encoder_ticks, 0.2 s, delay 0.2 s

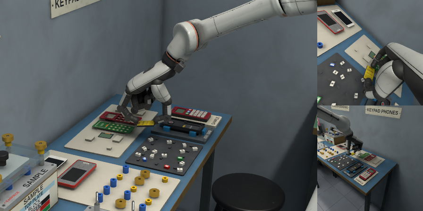R joints 2 17 101 8 38 -41, 679 33 60, -9 -2 -100, 96 28 -10, 24, tips 24 35 155, 23 99 157, 9 62 91, -14 58 81, -30 58 74. Torso joints 425. Base. Camera 42 1292 705, 40 -83 -38, -89 -45 5
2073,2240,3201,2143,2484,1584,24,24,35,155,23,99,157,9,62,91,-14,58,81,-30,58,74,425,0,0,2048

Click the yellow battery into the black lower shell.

2181,2134,3357,2219,2412,1535,10,24,41,153,24,93,154,9,64,89,-14,60,79,-30,59,73,425,0,0,2048
